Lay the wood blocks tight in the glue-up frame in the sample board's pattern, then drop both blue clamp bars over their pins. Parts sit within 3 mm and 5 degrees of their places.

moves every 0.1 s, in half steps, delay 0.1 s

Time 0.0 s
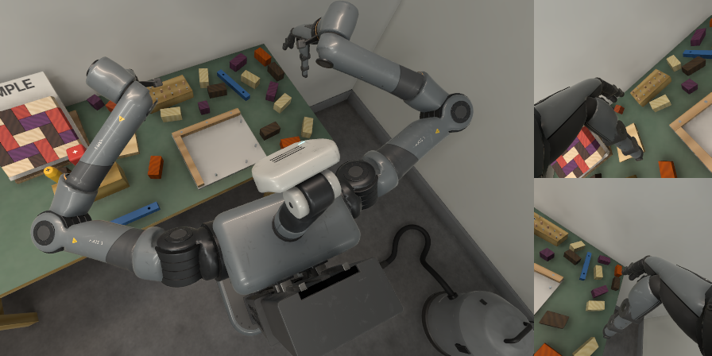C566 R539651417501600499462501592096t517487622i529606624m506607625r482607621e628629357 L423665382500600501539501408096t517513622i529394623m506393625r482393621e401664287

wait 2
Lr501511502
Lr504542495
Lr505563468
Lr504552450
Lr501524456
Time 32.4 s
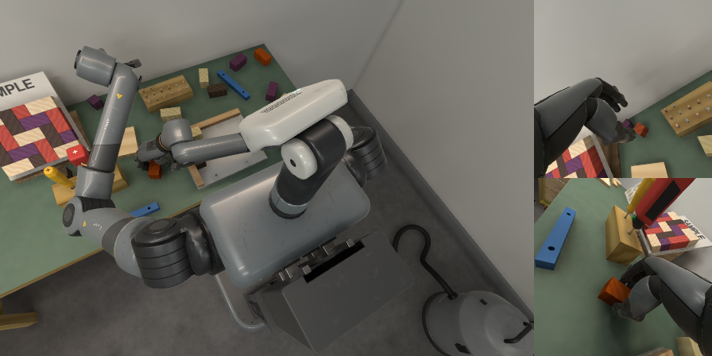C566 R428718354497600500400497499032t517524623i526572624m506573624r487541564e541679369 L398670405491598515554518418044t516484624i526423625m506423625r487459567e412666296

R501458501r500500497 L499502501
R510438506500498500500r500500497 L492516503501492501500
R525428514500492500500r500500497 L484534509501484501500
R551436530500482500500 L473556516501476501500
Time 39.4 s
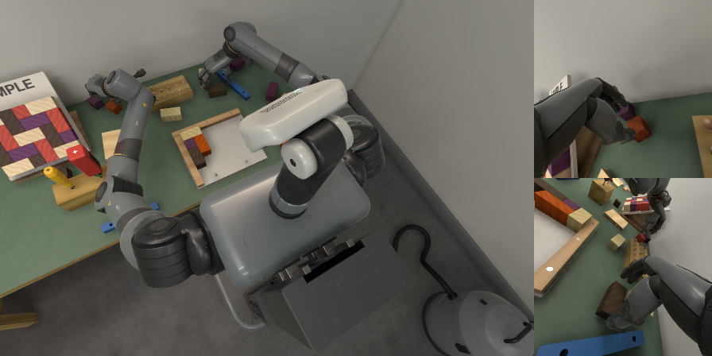C566 R474713442498600499405498469080t517499623i528595625m506595625r487540567e558657390 L379706415479597511587524458044t516484624i526422625m506423625r487459567e425670309

R501524499t500506500i500497500m500497500r500500499
Rt500510501i500496501m500496500r500500497
Rt500515500i499492500m500492499
R500496500r500500497
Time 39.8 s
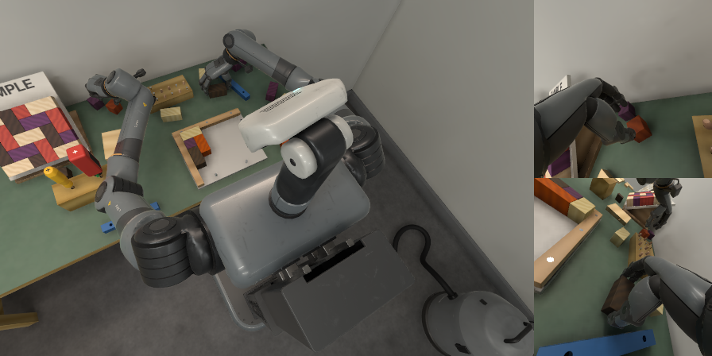C566 R474719442498600499405498469069t517505624i528591625m506591625r487540566e556659389 L379706415479597511587524458044t516484624i526422625m506423625r487459567e425670309

R500478500r500500497e509488508
R500456500t501513500r500500497
R501440490498506506500r500500497
R502436480497514513500r500500497
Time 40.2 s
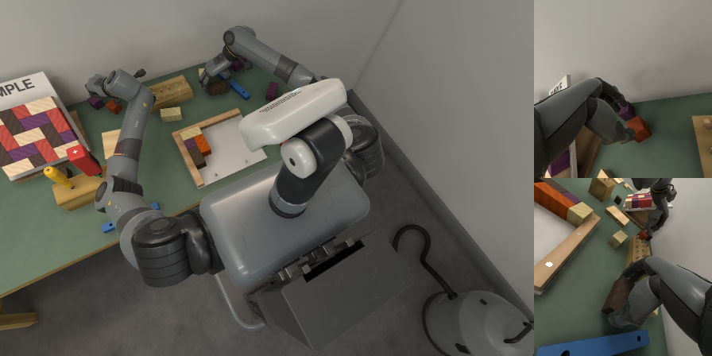C566 R474714442498600500405498469068t516506624i527590625m506590624r487540562e558657391 L379706415479597511587524458044t516484624i526422625m506423625r487459567e425670309

R504450471497522516500
R503468463496528520500r500501497
R502478456496530520500
R501480453498532517500
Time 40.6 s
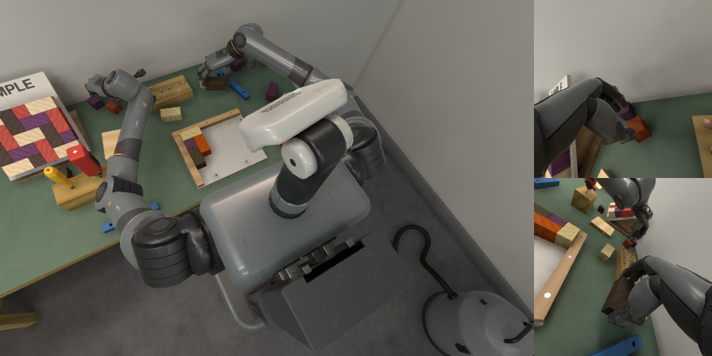C566 R474703436486599498402486485068t516506624i527590625m506590624r487541559e573660389 L379706415479597511587524458044t516484624i526422625m506423625r487459567e425670309

R501484448500534516500t502513500m500494500r500501499
R499490443499534513500
R499494441499536507500
R497498441499536504500
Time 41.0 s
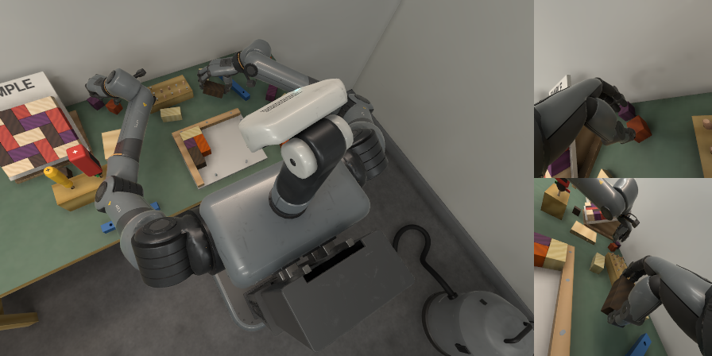C566 R474700425475597503404475510068t517506624i527590625m506590624r487542557e587666382 L379706415479597511587524458044t516484624i526422625m506423625r487459567e425670309

R495500439499536501500
R495500439500538497500
R495498442500538494500
R497500444497538495500
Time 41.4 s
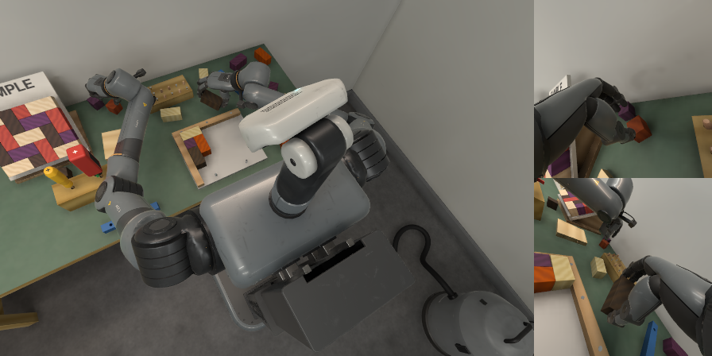C566 R473699412476597510411474537068t517505624i527590625m506590624r487542557e590676372 L379706415479597511587524458044t516484624i526422625m506423625r487459567e425670309

R497500446494536492500
R496500448494536489500
R496500448494536489500
R496500448491534489500
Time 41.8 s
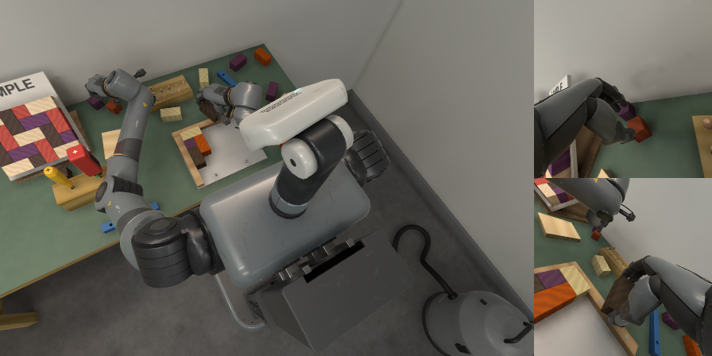C566 R472699400485598512424480562068t517505624i527590625m506590624r487542557e583685365 L379706415479597511587524458044t516484624i526422625m506423625r487459567e425670309

R496504451489534488500
R496510453488534489500
R498514458490530491500
R498514466490524491500
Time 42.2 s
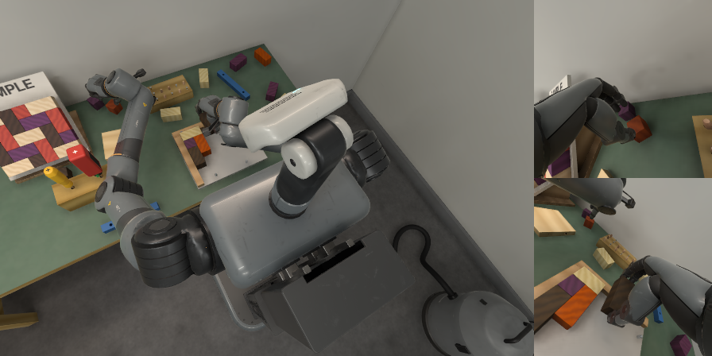C566 R472700389495600507442491581068t517505624i527590625m506590624r487542557e571691360 L379706415479597511587524458044t516484624i526422625m506423625r487459567e425670309

R499508480494514495500
hold
hold
R500500500t500513500r500501500
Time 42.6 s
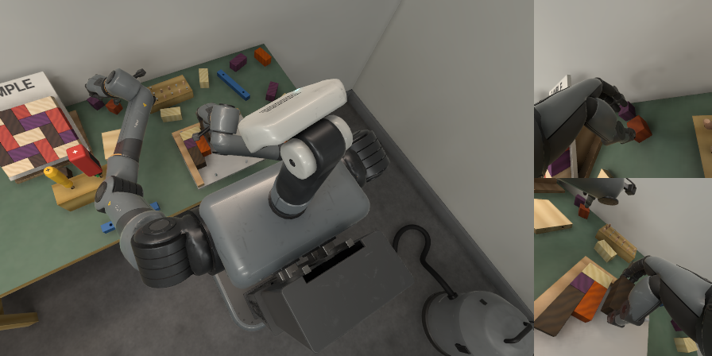C566 R472702384499600503452497588068t517506624i527590625m506590624r487542557e566692358 L379706415479597511587524458044t516484624i526422625m506423625r487459567e425670309

hold
hold
R501514501499500501500 L500514500
R503532503 L500528500
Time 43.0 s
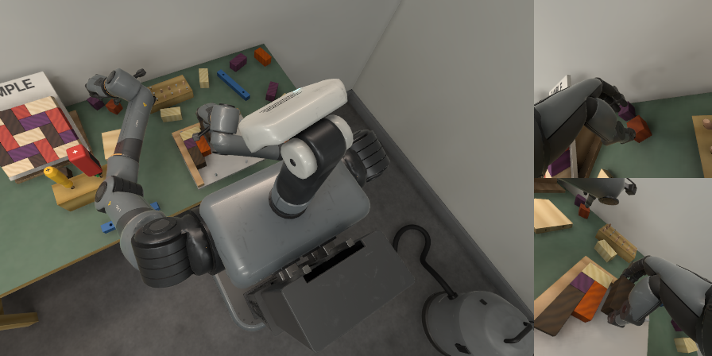C566 R472702384499600503452497588068t517506624i527590625m506590624r486543557e566692358 L379706415479597511587524458044t516484624i526422625m506423625r487459567e425670309

R501546501 L501538501
R500552500t500510500i500495500m500495500 L501542501500498500500t500496500i500503500m500503500
R500544500t500503500i500498500m500498500 L500538500t500491500i499509500m500509500
R499530499t500499500i500501500m500501500 L500530500500500500500t500498500i500501500m500501500
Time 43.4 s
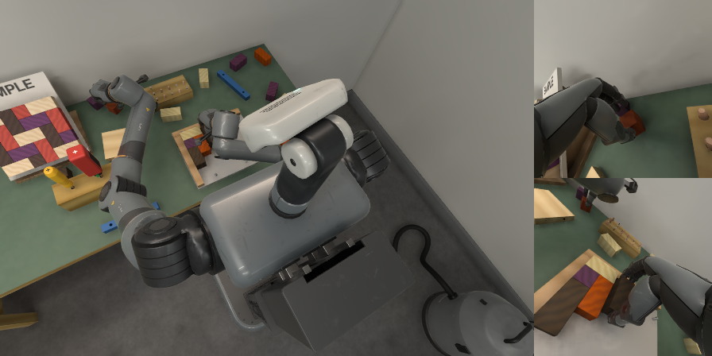C566 R472711384499600502452497588068t517506624i527590625m506590625r486543557e570693355 L379714415479597511588524458043t516483624i526423625m506423625r487459567e427672310

R500514497t500499500i500501500m500501500 L500516500t501493499i500503499m500503499r500500499
Rt500499500i500502500m500502500 Lt501489498i500504499m500504498r500500497
R500500500t500498500i500503500m500503500 Lt501486497i499507499m500507498
Rt500497500 L500494500r500500497
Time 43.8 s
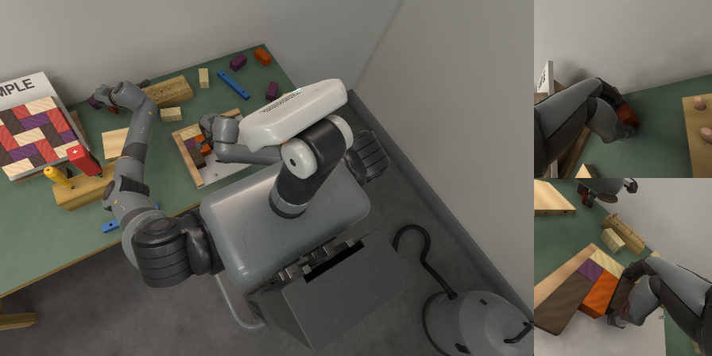C566 R472715384498600502452497588071t516504624i528591625m506592625r486543557e571694354 L379718415479597510588524458033t517477624i526427624m506427624r487459565e428672311

R498492509t500498500m500501500 L500478500i499507499m500507499r500500497
R497486516501500501500t500498500r500499504e497492516 L501458499
R490490520r500499505 L512438495498502496500r500500497
R484496521r500499504 L529428494495506493500t501487497
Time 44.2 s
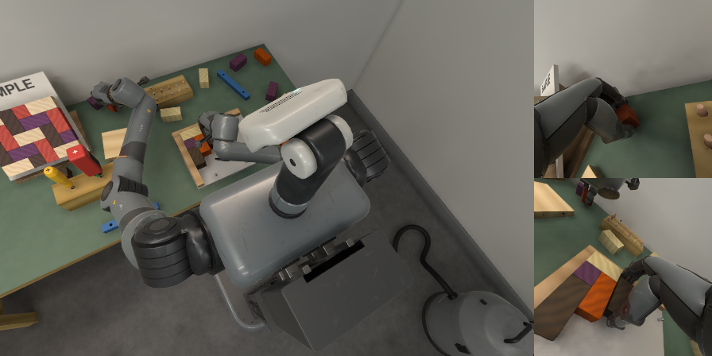C566 R471714386498600503452497588076t516501624i528594625m506594625r486543557e570693356 L379713415479597511588524458032t516477623i526428625m506428624r487459562e427672310

R483498517r500499502 L556434488494512489500r500500497e484498485
R488500511r500499501 L580450483492516485500e489504482
R499498501 L594468479491518486500
R507494493t501502500 L599482479491518489500m500506498r500499498
